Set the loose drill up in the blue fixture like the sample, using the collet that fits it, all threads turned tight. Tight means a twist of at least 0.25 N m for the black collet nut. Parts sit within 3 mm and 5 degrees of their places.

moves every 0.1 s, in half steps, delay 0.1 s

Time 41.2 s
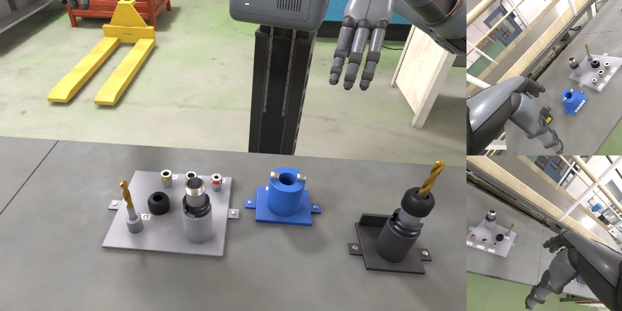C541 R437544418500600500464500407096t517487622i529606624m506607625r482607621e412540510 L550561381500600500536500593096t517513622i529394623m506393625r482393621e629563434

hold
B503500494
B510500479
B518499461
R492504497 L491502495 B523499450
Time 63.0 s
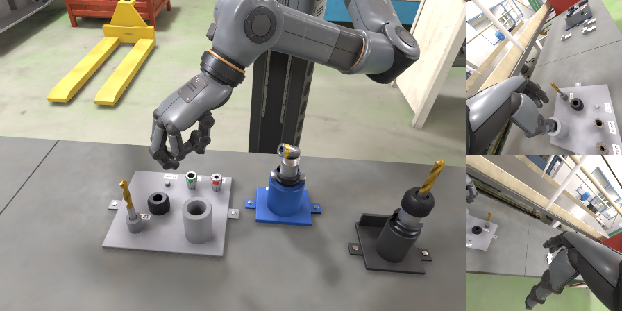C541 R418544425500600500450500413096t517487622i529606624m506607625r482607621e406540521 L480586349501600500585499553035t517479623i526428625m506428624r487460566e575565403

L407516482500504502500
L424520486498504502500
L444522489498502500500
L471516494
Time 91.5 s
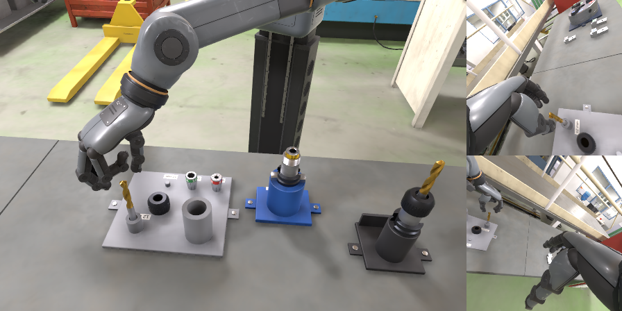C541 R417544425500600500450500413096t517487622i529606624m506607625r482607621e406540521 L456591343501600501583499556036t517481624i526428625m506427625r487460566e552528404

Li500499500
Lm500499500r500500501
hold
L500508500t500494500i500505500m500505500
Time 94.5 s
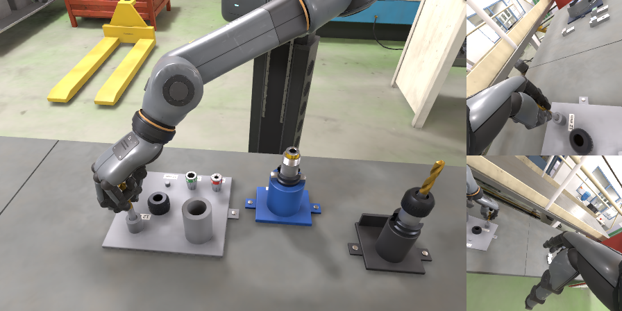C541 R417544425500600500450500413096t517487622i529606624m506607625r482607621e406540521 L457606343500600500583500556001t517463623i524445625m506445625r487458556e551534403

L502476500
L500458500
L504444501
L523430505500498500500
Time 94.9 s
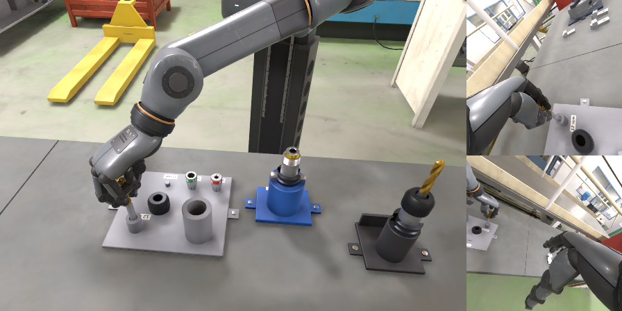C541 R417544425500600500450500413096t517487622i529606624m506607625r482607621e406540521 L457601343500600500583500556001t517462623i524445625m506445625r487458556e552532403

L544428512
L565432516500498500500e575442500
L579444518e583444505
L587452521502498500500
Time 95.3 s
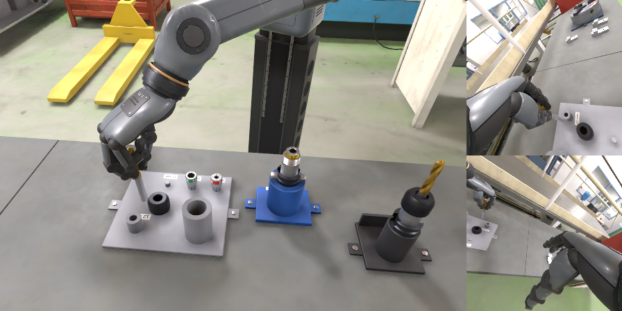C541 R417544425500600500450500413096t517487622i529606624m506607625r482607621e406540521 L465587345499600499582501557001t517462623i524445625m506445625r487458556e563522403

L589458521502496498500
L591464520
L591466520
L594468522502498500500t501484495r500499500
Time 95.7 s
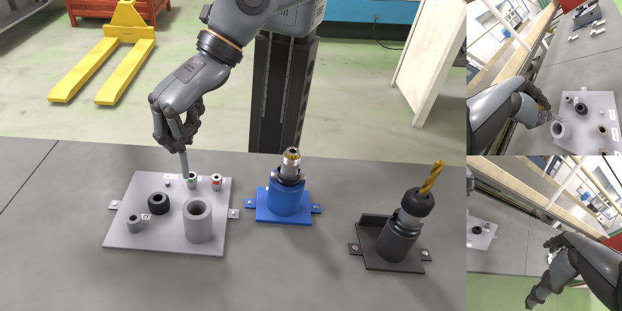C541 R417544425500600500450500413096t517487622i529606624m506607625r482607621e406540521 L484577350500600499581501559001t517462623i524445625m506445625r487458556e583514405

L596470522
L596472522500498500500e584490540
L596474522500496498500
L596478522
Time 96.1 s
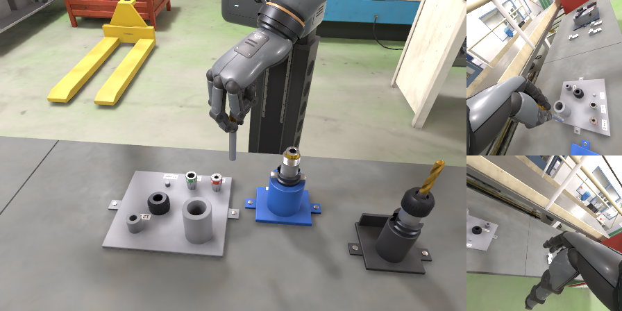C541 R417544425500600500450500413096t517487622i529606624m506607625r482607621e406540521 L505571354499600499580501560001t517462624i524445625m506445625r486457556e603511413

L594484522502498498500
L577492518502498500500
L558500513
L531504506
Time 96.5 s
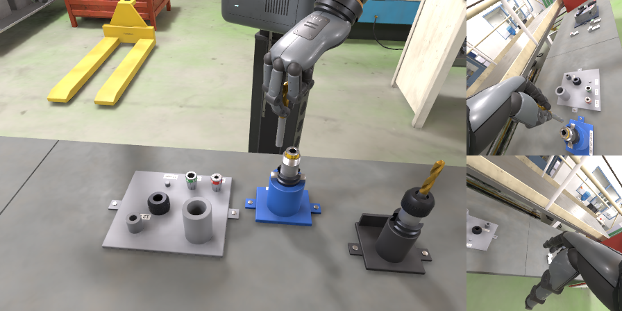C541 R418544425500600500450500413096t517487622i529606624m506607625r482607621e406540521 L525567359499600499578501562001t517462624i524445625m506445625r486457556e621514424

hold
hold
hold
L504498499496500499500
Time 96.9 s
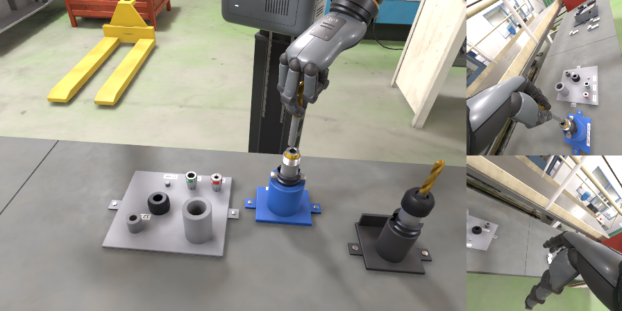C541 R417544425500600500450500413096t517487622i529606624m506607625r482607621e406540521 L527568360500600500578500562001t517462624i524444625m506445625r486457556e621514425

L508498501492500499500
L506500501494500499500
hold
hold
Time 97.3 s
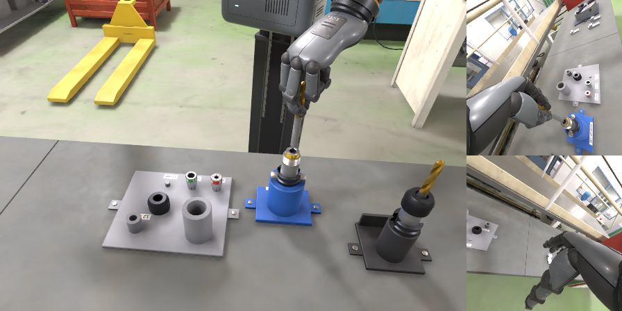C541 R418544425500600500450500413096t517487622i529606624m506607625r482607621e406540521 L528568360500600496578502562001t517462624i524444625m506445625r486457556e622515426

hold
hold
L503502506
L503506508498500502500
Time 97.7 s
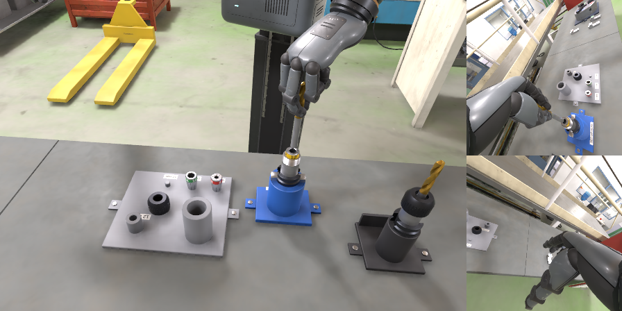C541 R417544425500600500450500413096t517487622i529606624m506607625r482607621e406540521 L528568359501600496578502562001t517462624i524444625m506445625r486457556e622515426

L502508504
L500510498
L499512494
L497512494
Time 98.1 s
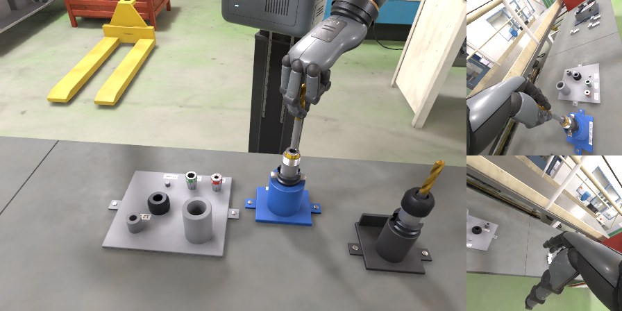C541 R418544425500600500450500413096t517487622i529606624m506607625r482607621e406540521 L529570360500600495578503562001t517462624i524444625m506445625r486457556e623515426

L500512498
L500510502
L501506504
hold
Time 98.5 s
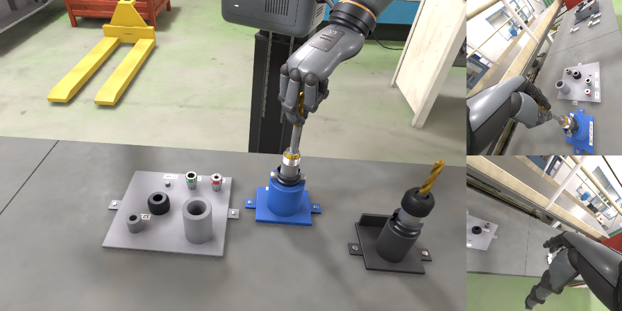C541 R417544425500600500450500413096t517487622i529606624m506607625r482607621e406540521 L528572359500600495578503562001t517462624i524444625m506445625r486457556e623516426

hold
hold
L502512500
L502524500
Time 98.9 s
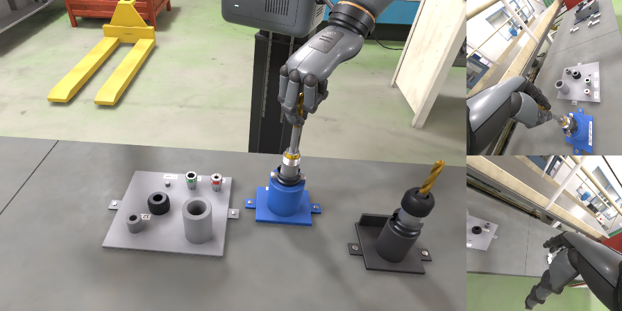C541 R417544425500600500450500413096t517487622i529606624m506607625r482607621e406540521 L528573360500600495578503562001t517462624i524444625m506445625r486457556e623516426

L500530500t500485494m500508496
L498528500
L500524500
L500520500
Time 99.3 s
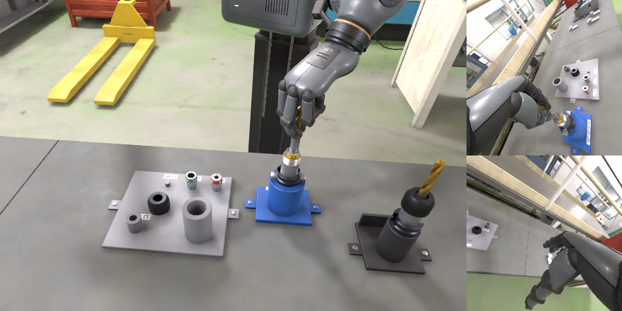C541 R417544425500600500450500413096t517487622i529606624m506607625r482607621e406540521 L528579360500600495578503562001t516462624i524445625m506444625r486457556e623517425

L500518502
L500516502
L500510500
hold
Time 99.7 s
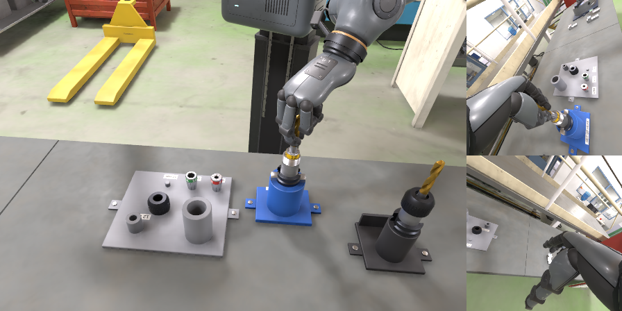C541 R417544425500600500450500413096t517487622i529606624m506607625r482607621e406540521 L528583360500600495578503562001t516462623i524445625m506445625r486457556e622517424

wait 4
L500502500
hold
hold
Lt501492498i500504499m500504498
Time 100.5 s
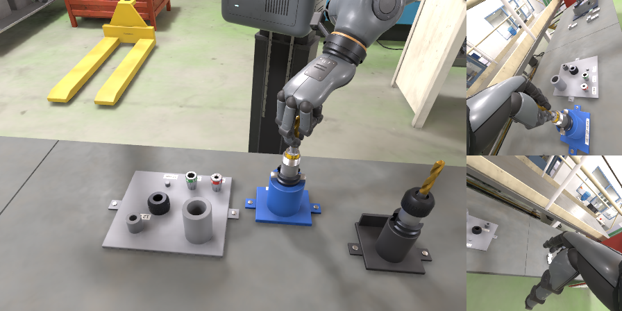C541 R417544425500600500450500413096t517487622i529606624m506607625r482607621e406540521 L528583360500600495578503562001t516463623i524445625m506445625r486457556e622517424

Lt500499500i500500501m500501500
Lt500501500i500499500m500499500
Lt500501500i500498500m500498500
Lt500502499i500498499m500497499
L500498500500498500500t500502500i500497500m500497500
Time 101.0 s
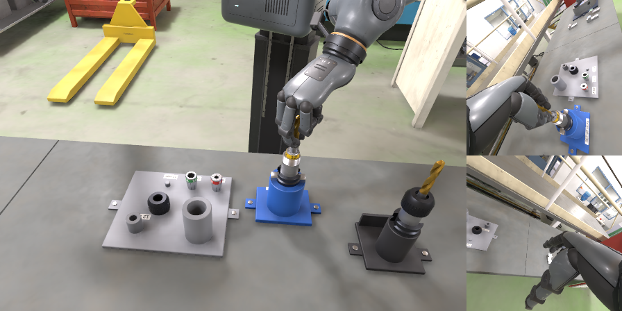C541 R417544425500600500450500413096t517487622i529606624m506607625r482607621e406540521 L528583360500600495578503562006t516465624i524443625m506443625r486457556e622517424

L500472500500496500500t500508500i501491500m500491500r500501504
L500444500500492500500t500513500i501487500m500487500r500503506
L496430501500482502500t500516500i502484500m500484500r500503507
L488436502500474502500t501517500i502483500m500484500r500501505e492482501
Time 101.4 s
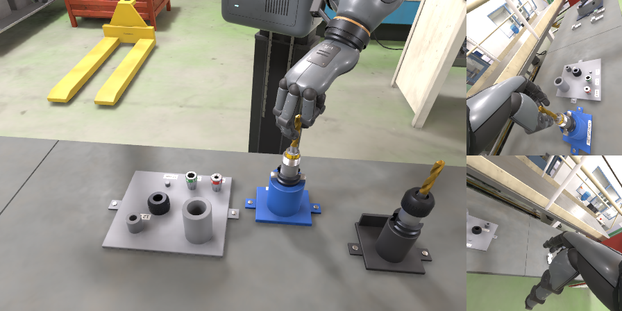C541 R417544425500600500450500413096t517487622i529606624m506607625r482607621e406540521 L528576359500600495575503566026t516475624i525432625m506432625r487459561e623517425

L459472497502468500500t501514500i501486500m500486500r500500504
L431514495502466500500
L414540493502464500500r500500502
L414546491500464500500
